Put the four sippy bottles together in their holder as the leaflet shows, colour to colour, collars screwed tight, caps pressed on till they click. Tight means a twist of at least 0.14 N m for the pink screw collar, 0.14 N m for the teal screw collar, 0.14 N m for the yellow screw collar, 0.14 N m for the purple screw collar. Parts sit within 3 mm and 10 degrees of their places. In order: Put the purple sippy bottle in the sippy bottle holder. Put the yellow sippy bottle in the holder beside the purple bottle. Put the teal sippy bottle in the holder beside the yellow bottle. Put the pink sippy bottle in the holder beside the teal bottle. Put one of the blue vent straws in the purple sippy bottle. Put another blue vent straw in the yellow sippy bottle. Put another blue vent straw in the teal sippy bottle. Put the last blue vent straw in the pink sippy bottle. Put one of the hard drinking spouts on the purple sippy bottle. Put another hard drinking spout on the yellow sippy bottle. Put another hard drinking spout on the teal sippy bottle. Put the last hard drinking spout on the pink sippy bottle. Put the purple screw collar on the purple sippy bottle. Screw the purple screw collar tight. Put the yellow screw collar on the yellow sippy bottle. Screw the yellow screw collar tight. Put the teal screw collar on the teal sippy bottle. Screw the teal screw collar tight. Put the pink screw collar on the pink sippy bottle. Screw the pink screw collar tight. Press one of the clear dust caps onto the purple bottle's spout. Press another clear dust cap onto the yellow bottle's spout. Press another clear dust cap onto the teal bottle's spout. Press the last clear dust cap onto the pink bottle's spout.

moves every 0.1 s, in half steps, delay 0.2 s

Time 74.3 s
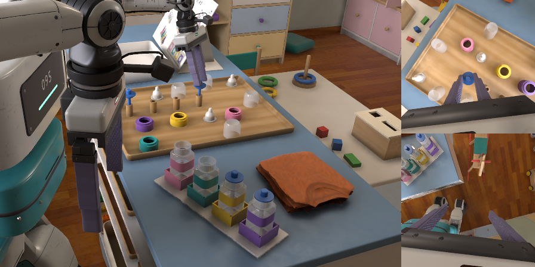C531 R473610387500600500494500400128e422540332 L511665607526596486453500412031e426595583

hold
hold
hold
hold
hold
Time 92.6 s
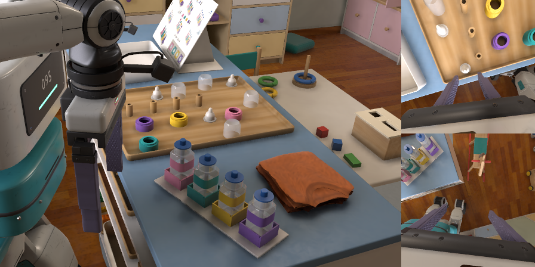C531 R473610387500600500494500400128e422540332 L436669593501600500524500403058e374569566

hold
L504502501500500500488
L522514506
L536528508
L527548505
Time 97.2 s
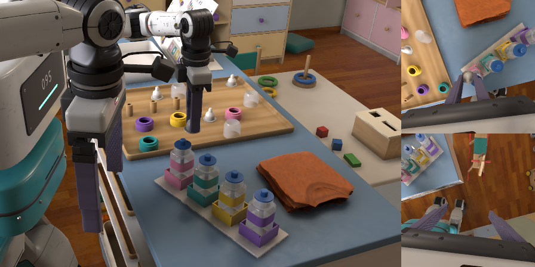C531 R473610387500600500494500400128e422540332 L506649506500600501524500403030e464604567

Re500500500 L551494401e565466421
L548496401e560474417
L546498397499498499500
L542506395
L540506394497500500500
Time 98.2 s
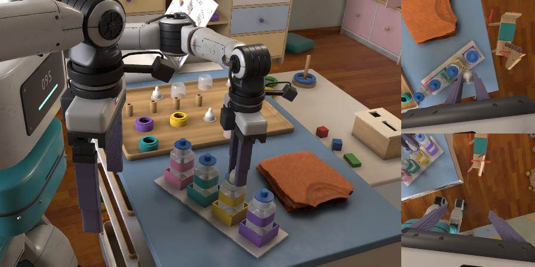C531 R473610387500600500494500400128e422540332 L530649452500600501525501403030e493593518

hold
hold
hold
hold
hold
L526502507
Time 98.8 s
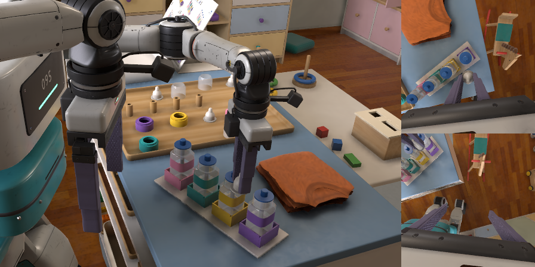C531 R473610387500600500494500400128e422540332 L531649449500600500525500403030e494593513

L550504513
L560510516
L556516515
L537522509
L516526503
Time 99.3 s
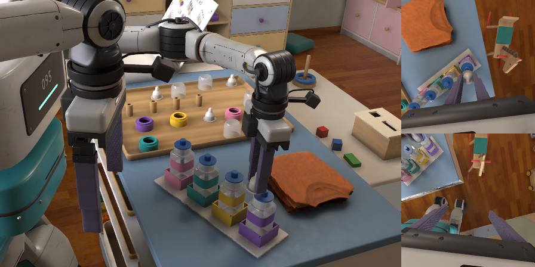C531 R473610387500600500494500400128e422540332 L541651451499600500526500403030e494593509

L504522501
L501526501
hold
L500504500
hold
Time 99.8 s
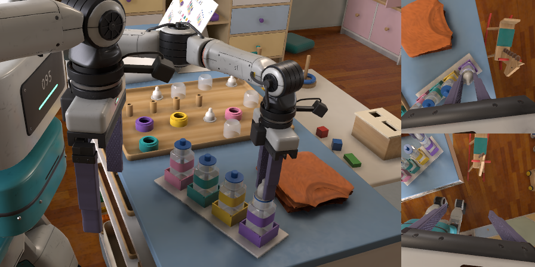C531 R473610387500600500494500400128e422540332 L545656452499600500525500403030e494595507

hold
L500502500500500500514
hold
hold
hold
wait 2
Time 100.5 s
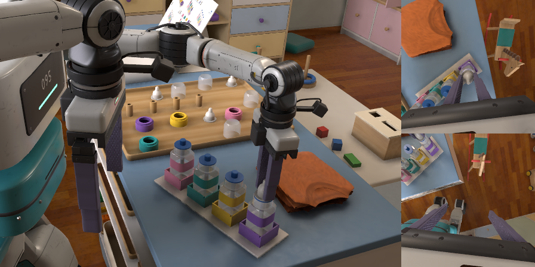C531 R473610387500600500494500400128e422540332 L545656452499600500525500403043e494595507

hold
L500500500
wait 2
L500470500
L499440504
L499434531501496496500
L500450564502492491514
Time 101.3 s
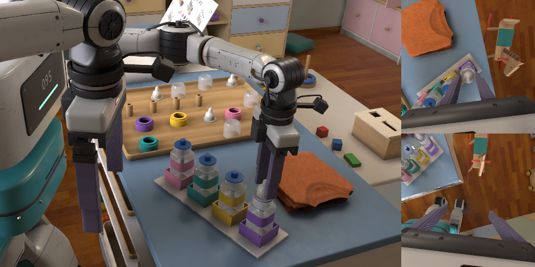C531 R473610387500600500494500400128e422540332 L545652452500600500525500403044e494594507

L501476589505488488500
L500500602505486488500
L498514608505486488500
L498518608505486488500
L498518608506486487500
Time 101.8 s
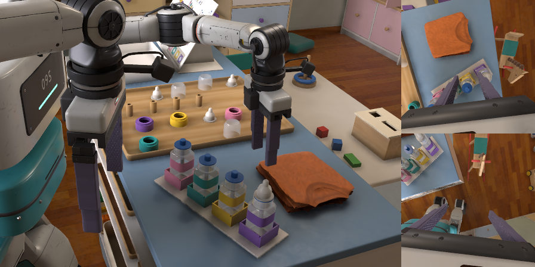C531 R473610387500600500494500400128e422540332 L545644473509600503535500406058e492590525

L498516608506486487500
L498516608508486488500
L498516608508486488500
L498516608508486488500
L499516609508486488500
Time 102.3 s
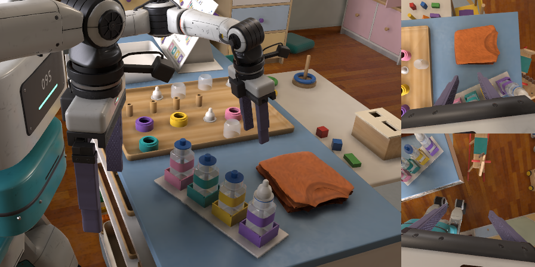C531 R473610387500600500494500400128e422540332 L544648503521597511547500412058e481593549

L499514609508486488500
L498514608508486488500
L497516609509486490500
L498516611509486490500
L497514609511486488500
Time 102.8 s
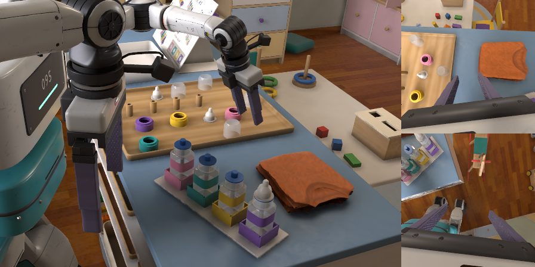C531 R473610387500600500494500400128e422540332 L544653535530593522559500419058e464596567

L497514609511486488500e450498533
L498514608511486488500
L498514611509486490500
L497514609509486490500
L497514609512486489500
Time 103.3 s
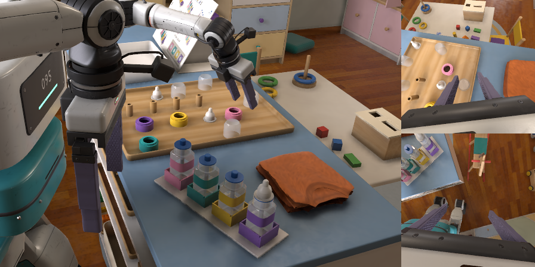C531 R473610387500600500494500400128e422540332 L543657562536587534568500427058e453596574

L495514608512486489500
L494514609511486491500
L495514611511486491500
L497514609512486489500
L494512609514486491500
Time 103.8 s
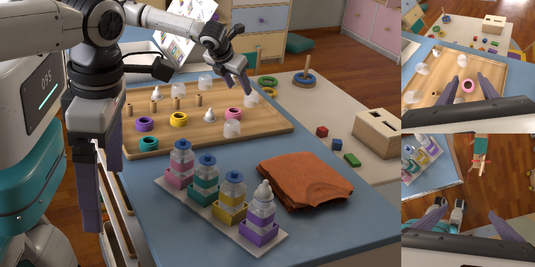C531 R473610387500600500494500400128e422540332 L542661595538579548578500438058e443598579

L494512609514486491500
L495514608514486491500
L495514608512486492500e508502497
L495512608512486492500
L496510606514486491500
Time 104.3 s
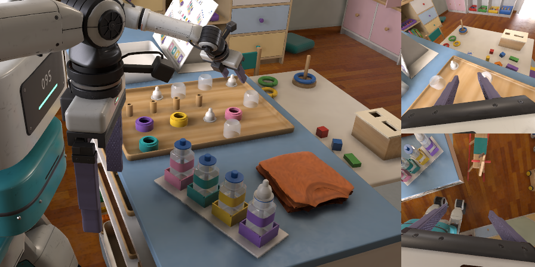C531 R473610387500600500494500400128e422540332 L540665622537571560585500447058e442600579

L496512592512488492500
L497510572510490495500
L498504541
hold
L501500499501500499500
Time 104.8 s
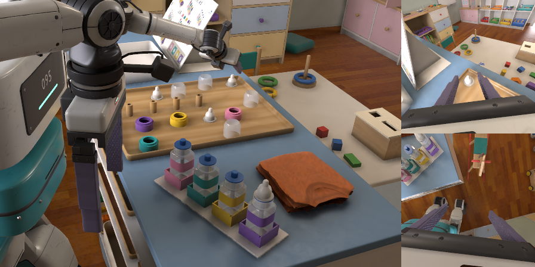C531 R473610387500600500494500400128e422540332 L539667647533562571590500457058e448603576

L501500499
hold
hold
hold
L509514516500500500488
L516530533
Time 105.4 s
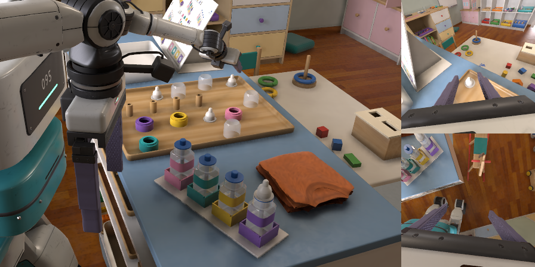C531 R473610387500600500494500400128e422540332 L539667648534561571590500457058e448603576

L511548526
L505558510
L500552503
L500540500
L500522500
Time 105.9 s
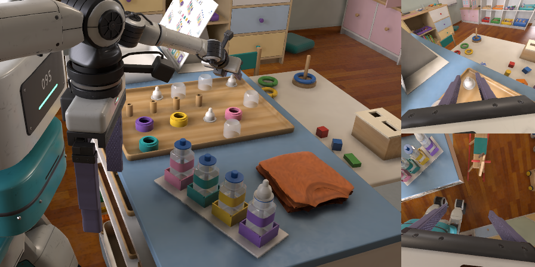C531 R473610387500600500494500400128e422540332 L541679653534561571590500457046e457611570

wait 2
L500500500500500500460
L500500500500500500460
L500500500500500500460
hold
L500500500500500500466
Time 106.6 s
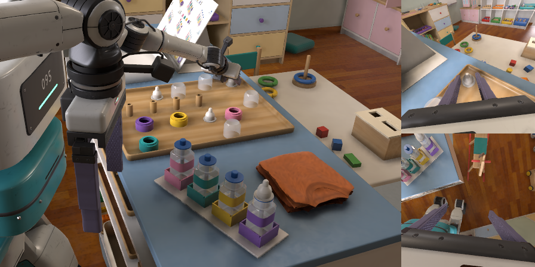C531 R473610387500600500494500400128e422540332 L541682652534561571590500457046e459613568

hold
hold
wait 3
L500468500
L499436499
L497412495500502500500
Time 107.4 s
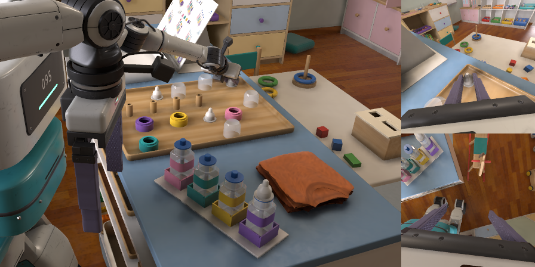C531 R473610387500600500494500400128e422540332 L541682652534561571590500457029e459613568

L501402487500506500500
L500398476499510501500
L498402463500514500500
L496420441500522500500
L495442418500530500500
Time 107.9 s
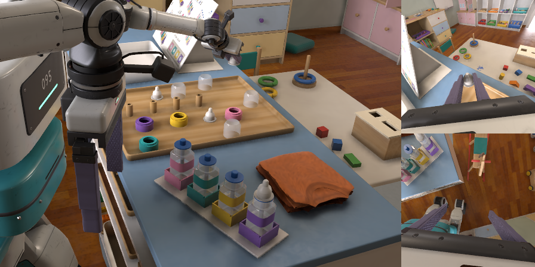C531 R473610387500600500494500400128e422540332 L541657648537562569588500452029e448601577

L496468405499534499500
L495488400497536500500
L495500397499538501500
L494504396499538501500
L492504394499538501500
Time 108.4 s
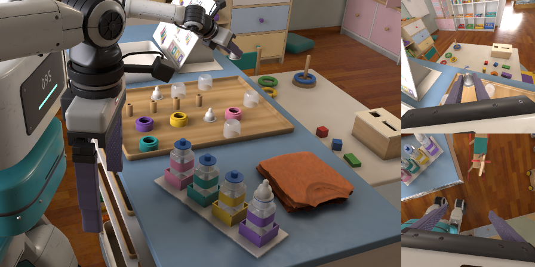C531 R473610387500600500494500400128e422540332 L539645622558561554568500427029e426595583

Re499500501 L492504394499538501500e456498501
L492504394497538500500e462502501
L494504393499538499500
L491504393500538500500
L491502393499538501500
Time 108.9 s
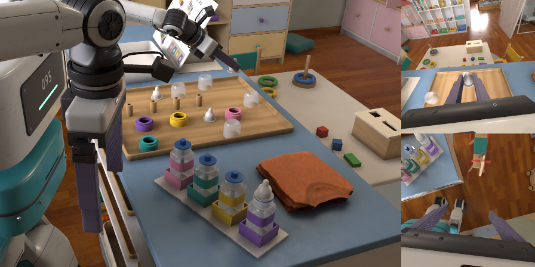C531 R473610387500600500494500400128e422540332 L537645597572561534542500409029e416594583

L489502394499538501500
L489502394497538500500
L489502394499538499500
L487502395500538500500
L487500395499538501500
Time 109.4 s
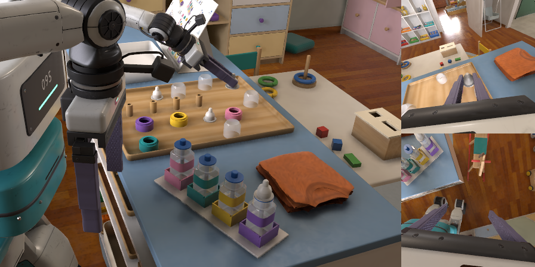C531 R473610387500600500494500400128e422540332 L534645568579561507509500400029e410592583

L487500395499536501500
L487502395500536500500e514506502
L485502396500538500500e517510502
L484500395499538499500
L484500395499538501500
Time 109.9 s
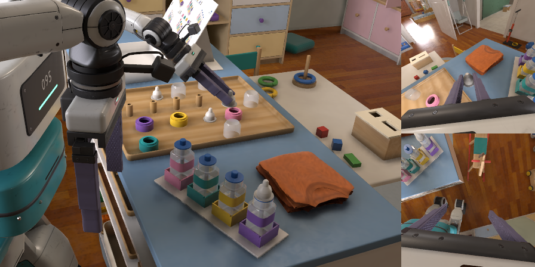C531 R473610387500600500494500400128e422540332 L530646539576562480474501403029e411592583

L484500395499536501500
L484500395500536500500
L482500396500538500500
L480502396500538500500
L481500398499536499500
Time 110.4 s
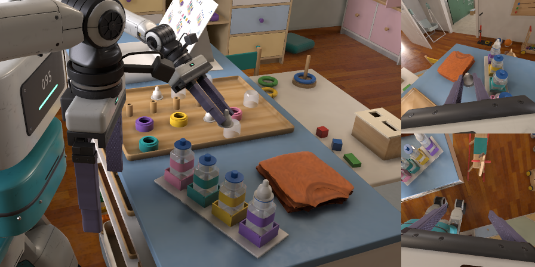C531 R473610387500600500494500400128e422540332 L526646510565562455443500418029e420594583

L481500401497536500500
L483504413499532501500
L486508431500526500500
L492506461500514500500
hold
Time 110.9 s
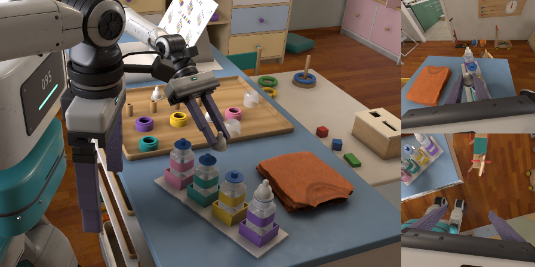C531 R473610387500600500494500400128e422540332 L521646485547561436419500441029e436598581

hold
hold
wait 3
L517502475e532496491
L532504451e561506477
L543506439e572514470
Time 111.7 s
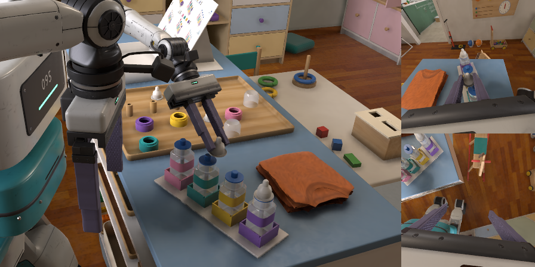C531 R473610387500600500494500400128e422540332 L521647481544561435417500444029e439599580

L539514441e570512466
L527518460e547510475
L513522482
L504522496
L500520500
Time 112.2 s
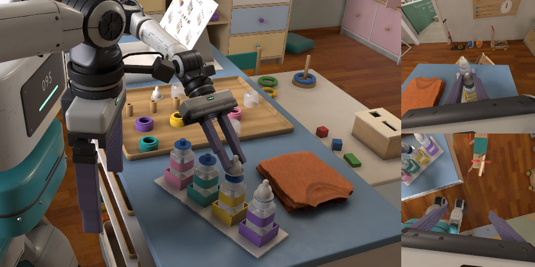C531 R473610387500600500494500400128e422540332 L530650467544562435417500444029e456601572

L500510500
hold
hold
L499500501500500500515
hold
L500500500
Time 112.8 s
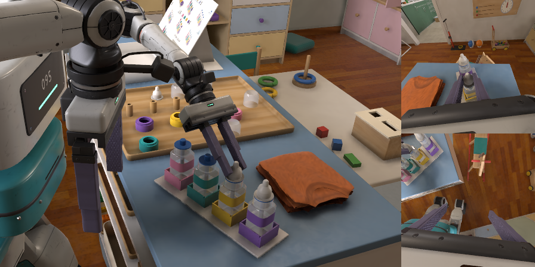C531 R473610387500600500494500400128e422540332 L530654467544561435417500444029e457602572

hold
hold
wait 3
L500470500
L499442504
L496440531506500502500
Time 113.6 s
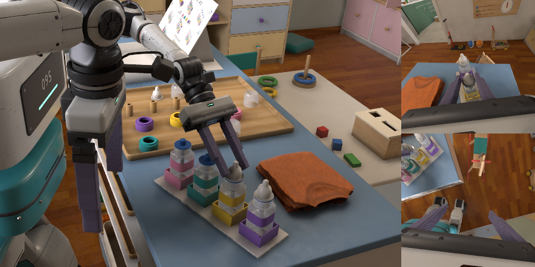C531 R473610387500600500494500400128e422540332 L530654467544561435417500444044e457602572

L495456563509502505514
L491484586509502508500
L489510600512502508500
L489526605513502509500
L489528605513502509500
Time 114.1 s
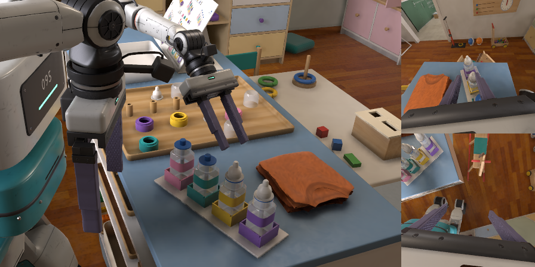C531 R473610387500600500494500400128e422540332 L529642479542566438417500444044e449598576

L489528605513502509500
L488528607513502509500
L488528607513502509500
L488528604513502509500
L488528604515502508500
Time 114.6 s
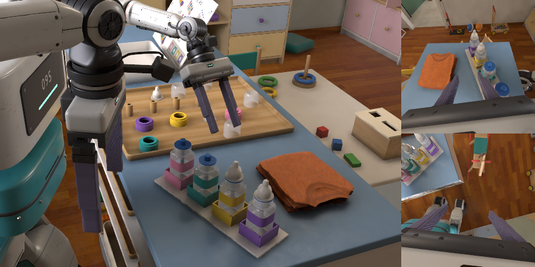C531 R473610387500600500494500400128e422540332 L526649508535576445416500446058e436596581

L489528605516502509500
L489528605515502510500
L489528605513502509500
L488526607515502508500
L488526607515500508500
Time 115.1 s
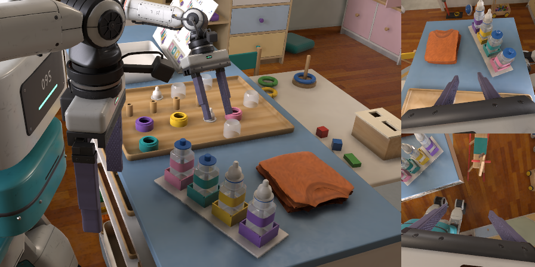C531 R473610387500600500494500400128e422540332 L522656537527585455415500448058e430596582

L489528605515500508500
L489528605516502509500
L491526607516502509500
L491524604515502508500
L490522593513502506500e521500497
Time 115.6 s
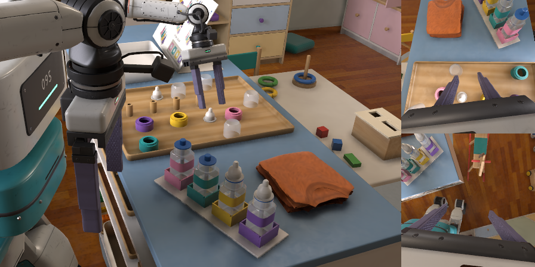C531 R473610387500600500494500400128e422540332 L519664569519592467414500450058e432597582

L492518573512500505500e518498497
L497510543e513500498
Le503500500
hold
hold
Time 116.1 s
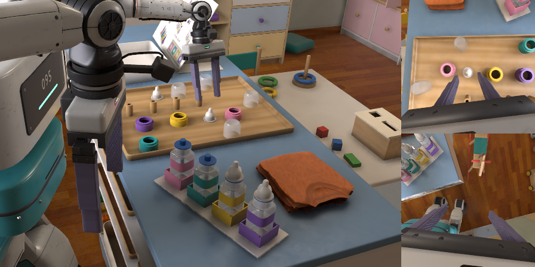C531 R473610387500600500494500400128e422540332 L517669588515595474413500450058e436597581

L510514482501500501488
L519530469
L514548475
L505558491
L501552499
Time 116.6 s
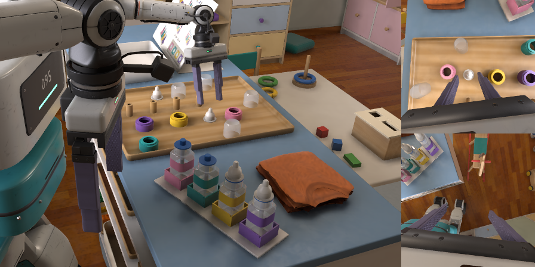C531 R473610387500600500494500400128e422540332 L519672584514596475413500450058e438597580

L500540500
L500520500
hold
L500500500
L500500500500500500460
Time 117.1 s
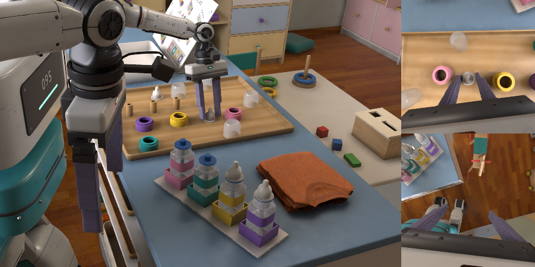C531 R473610387500600500494500400128e422540332 L520684583514596475413500450046e440600579

L500500500500500500460
L500500500500500500460
hold
hold
L500500500500500500490
L500500500500500500490
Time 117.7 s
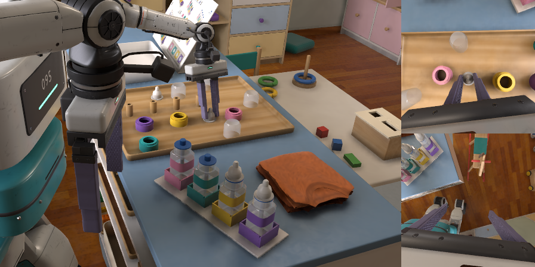C531 R473610387500600500494500400128e422540332 L520684583514596475413500450030e440600579

L500500500500500500490
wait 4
L504468496
L508438485
L523432456
L538444427500500500500
L548458409
L550468405500498500500
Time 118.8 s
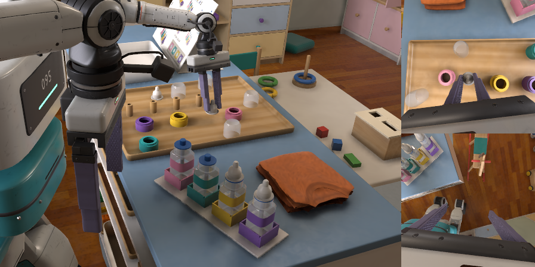C531 R472610387500600500494500400128e422540332 L523672577514596475413500450030e441598579

L549474402e544492483
L548476401
L538474397499500499500
L523474395499498499500
L502472395
